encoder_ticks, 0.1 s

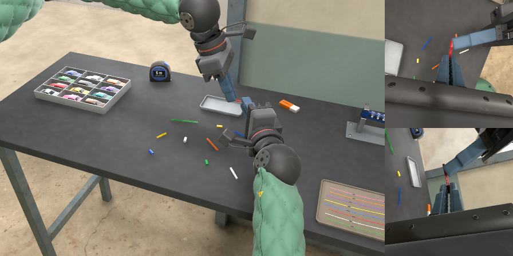R joints 59 31 -56 104 -74 26 -126, 818 95 170, 25 97 0, 0 -1 100, 6. L joints 109 45 -98 108 95 -70 -156, 795 129 182, 30 -24 -92, -64 -77 -1, 3. Torso joints 488. Camera 415 -502 662, 32 72 -62, 91 -41 0
2723,2405,1413,3227,1206,2341,614,6,3291,2564,928,3280,3125,1250,273,3,488

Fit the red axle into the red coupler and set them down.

2722,2403,1415,3226,1210,2344,610,0,3290,2569,929,3286,3122,1253,274,0,488
